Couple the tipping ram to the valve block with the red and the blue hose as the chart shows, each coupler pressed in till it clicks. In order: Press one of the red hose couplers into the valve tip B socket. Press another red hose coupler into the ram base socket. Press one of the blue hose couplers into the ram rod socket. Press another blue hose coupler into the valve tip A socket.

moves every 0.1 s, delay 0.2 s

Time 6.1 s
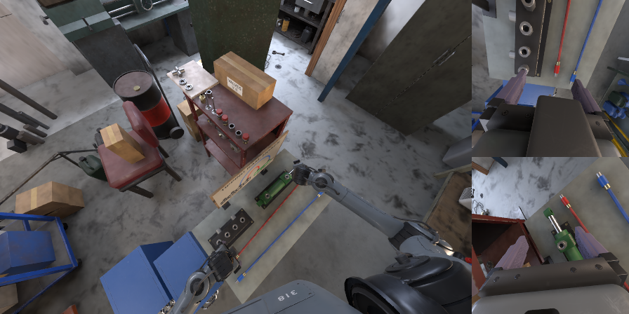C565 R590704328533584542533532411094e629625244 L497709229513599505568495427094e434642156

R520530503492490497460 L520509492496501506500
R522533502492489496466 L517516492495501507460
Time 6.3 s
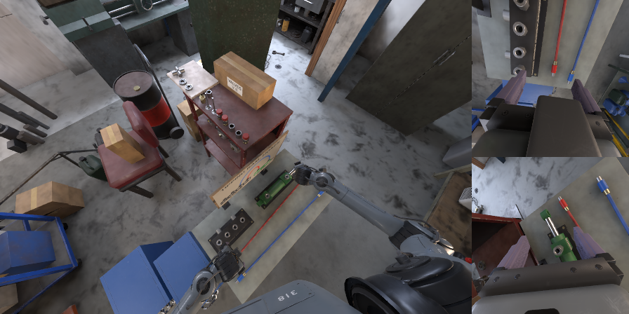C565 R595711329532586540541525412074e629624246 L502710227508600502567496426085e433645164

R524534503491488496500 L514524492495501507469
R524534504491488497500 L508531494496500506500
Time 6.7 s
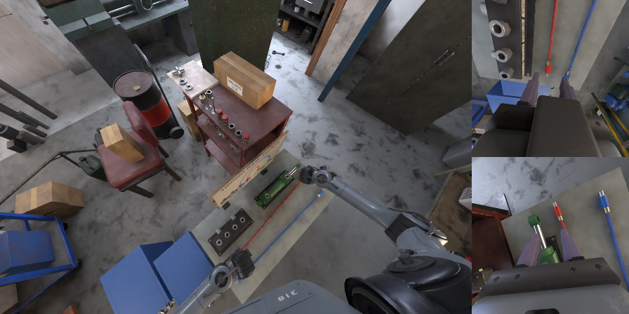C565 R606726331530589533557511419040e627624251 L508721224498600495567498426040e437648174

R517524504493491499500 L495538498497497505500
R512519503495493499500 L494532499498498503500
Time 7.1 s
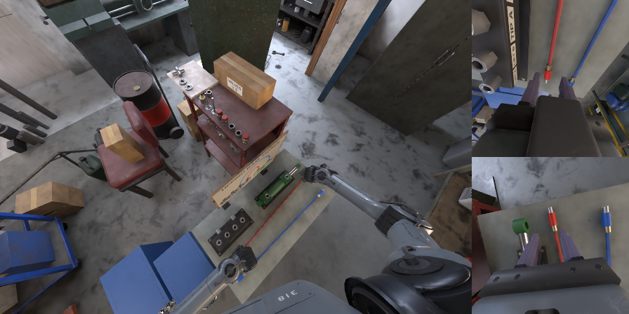C565 R613738332528592529568502427040e623626257 L506737223490599490570500429040e442650180

R502502501 L499504501
hold
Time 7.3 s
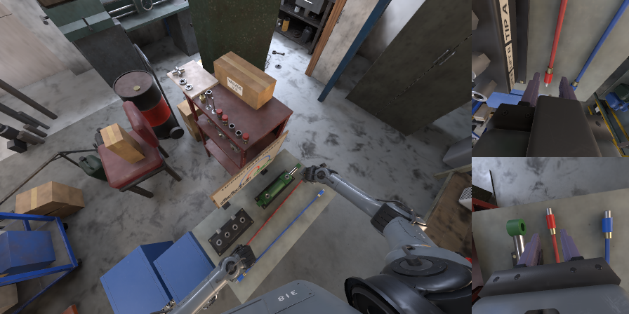C565 R614740333528592528571500429040e621627258 L505741222489599489571500429040e443650181

hold
hold
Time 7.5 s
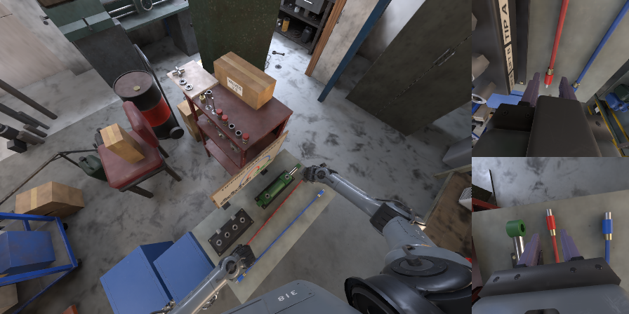C565 R615740333528592527570500429040e621627258 L505741223489599489571500429040e443650181

R500507499 L500508500
R500515498 L500516500500500501500
R500520498500499500500 L499519500
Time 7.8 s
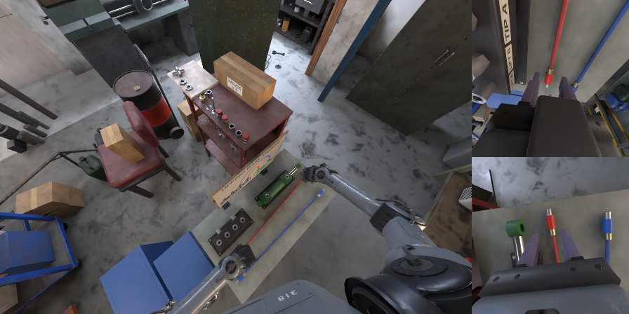C565 R615740333528592528570500429040e621627258 L505741223490599489571500429040e444650182

R501520499 L500520499
R500518498 L500518499
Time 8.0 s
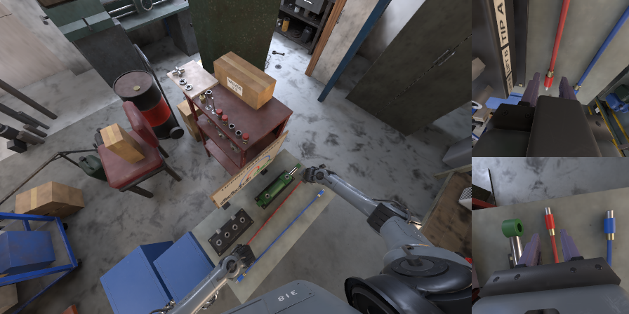C565 R614745332528592527571500429040e618629259 L505745223488599489571500430040e445651184

R499514499 L500515500
R500511500 L500511501
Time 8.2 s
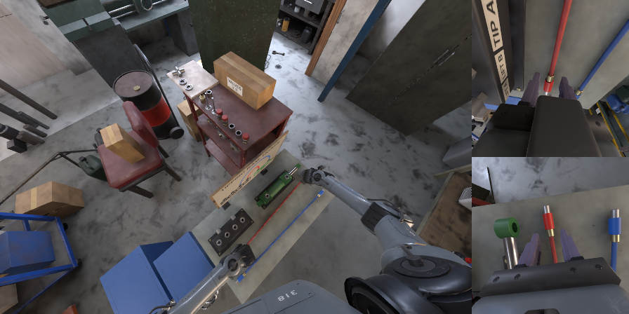C565 R615749332527592528571500430040e614631260 L505750222488599489571500429040e447651185

R500508501 L500508500
hold
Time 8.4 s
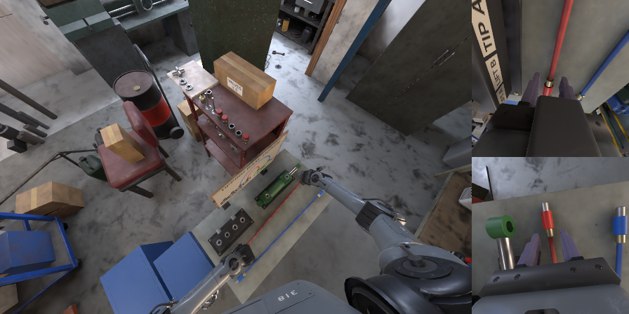C565 R614752332527592528571500430040e612632261 L505753222488599489571500429040e448651186

R500501499
R501500499500500500460 L500500500500500500460
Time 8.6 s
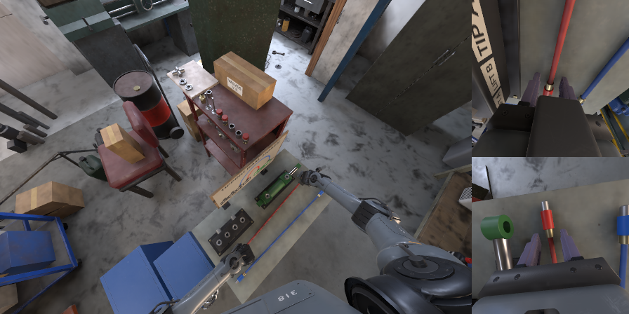C565 R615754332527592528571500430040e611633261 L505755222488599489571500429040e448651187

hold
R500500500
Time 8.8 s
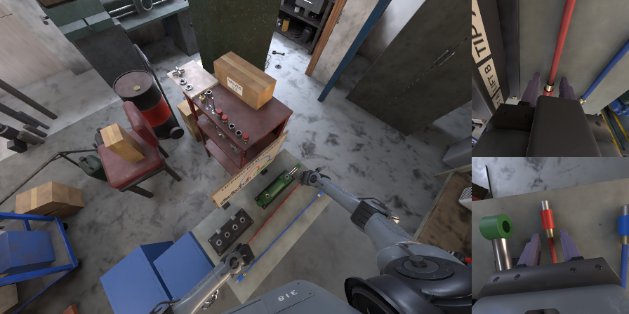C565 R615754332527592528571500430040e611633261 L505754222489599489571500429040e448651187

hold
hold
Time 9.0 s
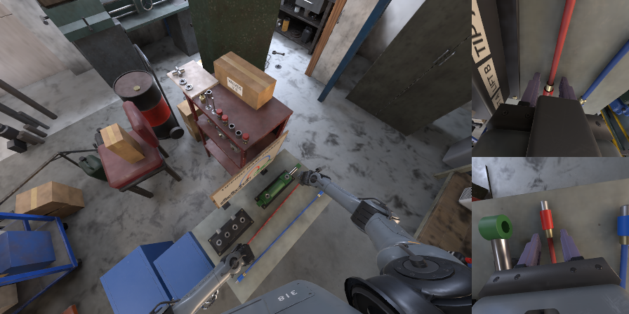C565 R615754332527592528571500430040e611633261 L505755222489599489571500429027e448651187

hold
hold
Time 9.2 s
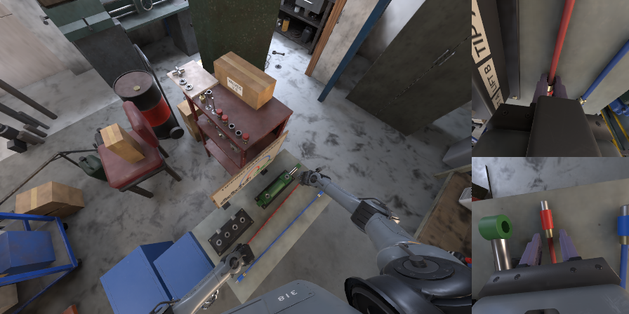C565 R615754332527592528571500430022e611633261 L505755222489599489571500429014e448651187

hold
hold
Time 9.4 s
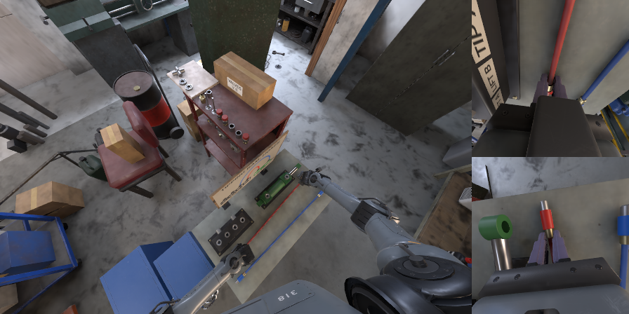C565 R615754332527592528571500430014e611633261 L505755222489599489571500429014e448651187

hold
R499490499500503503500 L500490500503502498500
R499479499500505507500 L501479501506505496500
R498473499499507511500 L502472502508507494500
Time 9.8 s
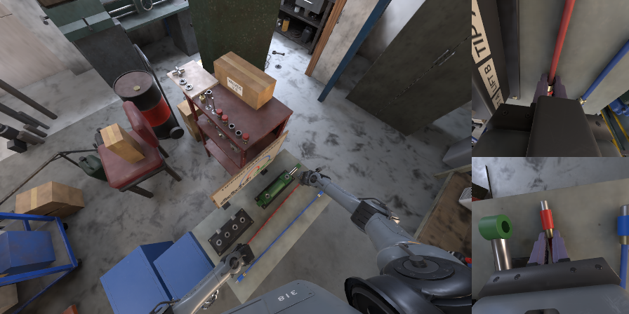C565 R614753332527592527571501429014e613632260 L505754223489599489571500429014e446651186

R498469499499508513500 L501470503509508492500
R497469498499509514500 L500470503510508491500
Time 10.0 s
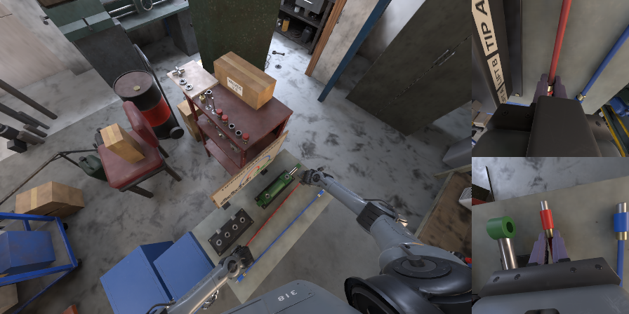C565 R614749331524593527568504427014e616631259 L505750223491599494568501427014e443650185

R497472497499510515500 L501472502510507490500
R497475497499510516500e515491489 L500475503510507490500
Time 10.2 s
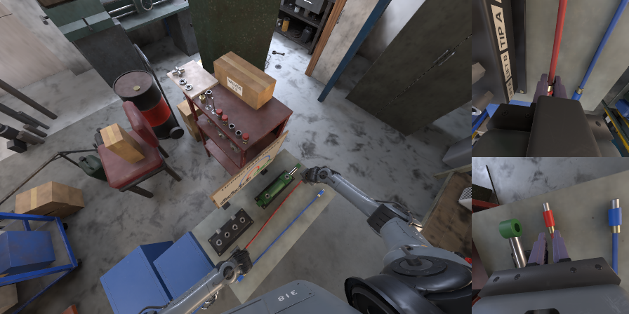C565 R614742331516595525563510423015e622627257 L505743223497600501564503423014e435649184

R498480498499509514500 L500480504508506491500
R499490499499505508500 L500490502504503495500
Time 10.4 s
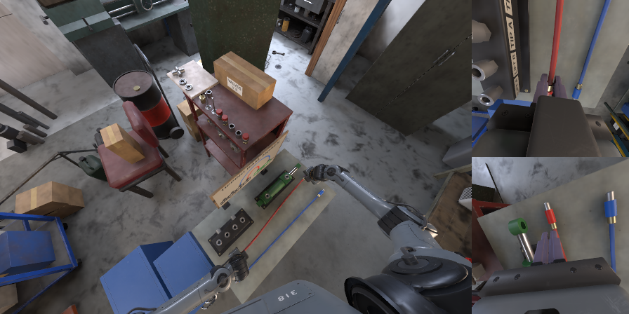C565 R613734330505597523553517417000e628623253 L506735224507599511559505419014e423645185

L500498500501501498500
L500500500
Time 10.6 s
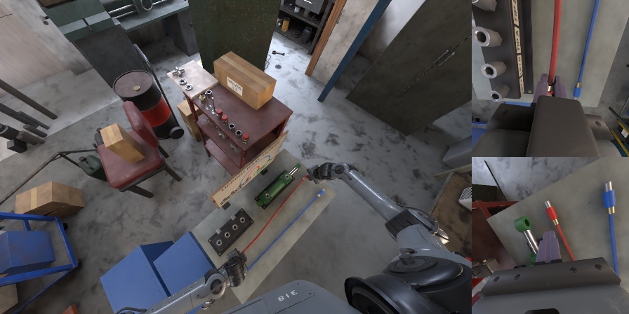C565 R613731330498597523546521414000e629622252 L506731225513598516556506417014e420644185

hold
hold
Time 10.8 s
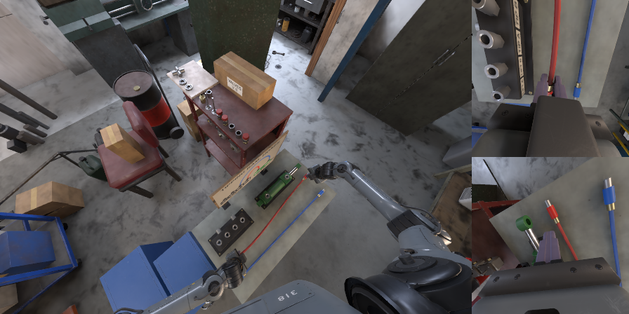C565 R613730330497597522546521414000e629622252 L506731225514598516555505417014e419644185

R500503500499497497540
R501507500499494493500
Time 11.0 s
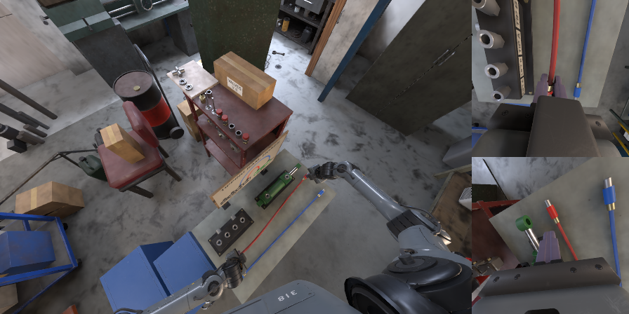C565 R613731330497597522546521414000e629622252 L506731225514598516555505417014e419644185

R501510500499491491500
R501512499498489489500
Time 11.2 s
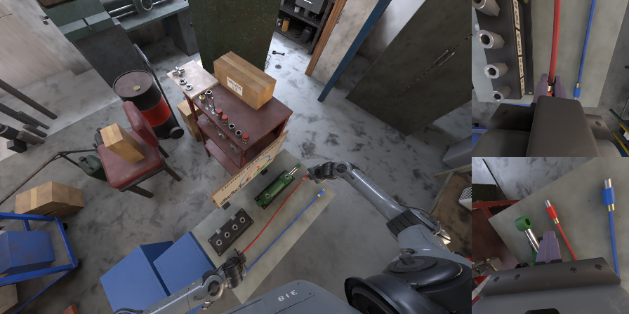C565 R613731330498598521548520415000e628622253 L506731225514598516555505417014e419644185

R501513500498489488500
R500512501498490489500
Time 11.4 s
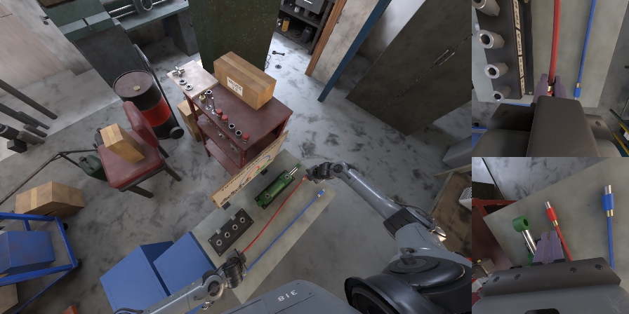C565 R613734329505598520557514419019e626624255 L506731225514598516555505417014e419644185

R500511500498491491500
R501509500499492492500
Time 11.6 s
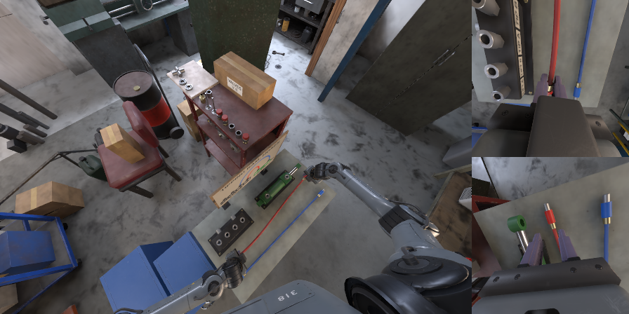C565 R613737330512597520565507424040e624625257 L506731225514598516555505417014e419644185

hold
hold
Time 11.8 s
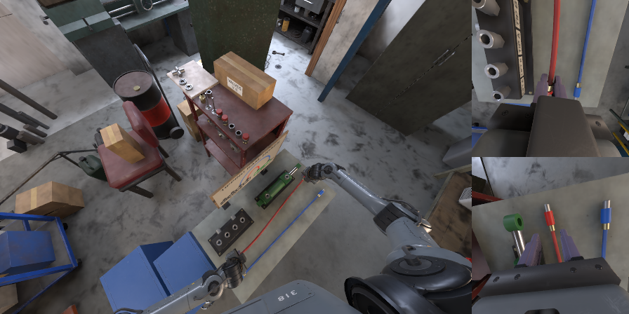C565 R613739330517597519570502429040e622626258 L506731225514598516555506417014e419644185

hold
hold
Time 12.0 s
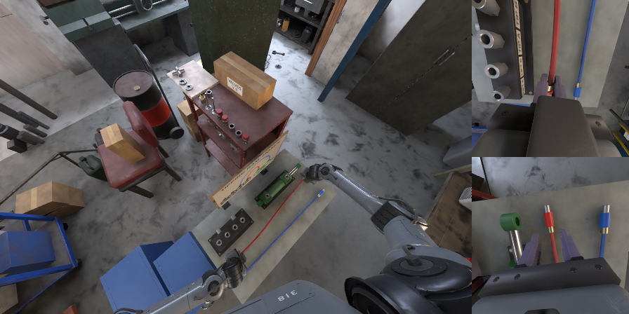C565 R613740330519596520571500430040e622626259 L506731225514598516555505417014e419644185

hold
R500508500
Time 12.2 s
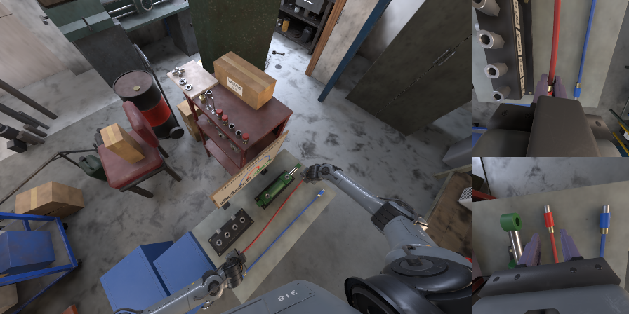C565 R613740330519596520571500430040e622626258 L506731225514598516555505417014e419644185

R500516500
R498521500
